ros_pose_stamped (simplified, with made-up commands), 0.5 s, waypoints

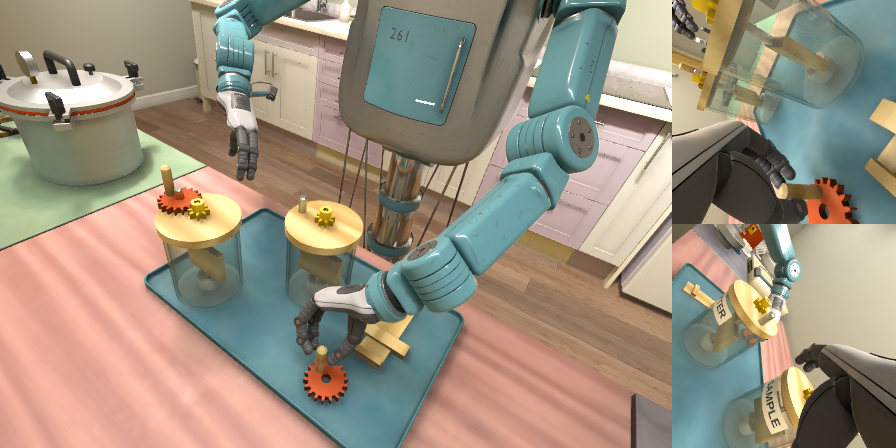R 444 -168 188, 31 6 -95, 52 83 22, 96, tips 15 -35 107, 22 129 108, 4 130 109. L 576 150 62, 38 0 -93, 0 100 0, 22, tips 15 -28 124, 21 -65 125, 5 -65 125. Base. Camera 845 303 532, -69 -41 -60, -58 81 11
right_pose: {position: {x: 0.4438, y: -0.1676, z: 0.1884}, orientation: {x: 0.285, y: 0.945, z: 0.074, w: 0.143}}
right_gripper: {position: 0.0960}
right_thumb: {thumb_x: 0.0154, thumb_y: -0.0353, thumb_z: 0.1071}
right_index: {index_x: 0.0216, index_y: 0.1286, index_z: 0.1082}
right_middle: {middle_x: 0.0044, middle_y: 0.1296, middle_z: 0.1090}
left_pose: {position: {x: 0.5762, y: 0.1496, z: 0.0615}, orientation: {x: 0.001, y: 0.981, z: 0.000, w: 0.193}}
left_gripper: {position: 0.0219}
left_thumb: {thumb_x: 0.0154, thumb_y: -0.0284, thumb_z: 0.1242}
left_index: {index_x: 0.0208, index_y: -0.0655, index_z: 0.1252}
left_middle: {middle_x: 0.0046, middle_y: -0.0652, middle_z: 0.1249}
base: {forward: 0.0000, left: 0.0000, turn_left: 0.000}

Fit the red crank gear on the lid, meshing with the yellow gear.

right_pose: {position: {x: 0.4437, y: -0.1674, z: 0.1882}, orientation: {x: 0.285, y: 0.945, z: 0.074, w: 0.143}}
right_thumb: {thumb_x: 0.0158, thumb_y: -0.0358, thumb_z: 0.1068}
right_index: {index_x: 0.0216, index_y: 0.1285, index_z: 0.1083}
right_middle: {middle_x: 0.0044, middle_y: 0.1304, middle_z: 0.1088}
left_pose: {position: {x: 0.5763, y: 0.1497, z: 0.0616}, orientation: {x: 0.001, y: 0.981, z: 0.000, w: 0.193}}
left_gripper: {position: 0.0082}
left_thumb: {thumb_x: 0.0155, thumb_y: -0.0349, thumb_z: 0.1242}
left_index: {index_x: 0.0208, index_y: -0.0570, index_z: 0.1252}
left_middle: {middle_x: 0.0046, middle_y: -0.0577, middle_z: 0.1250}
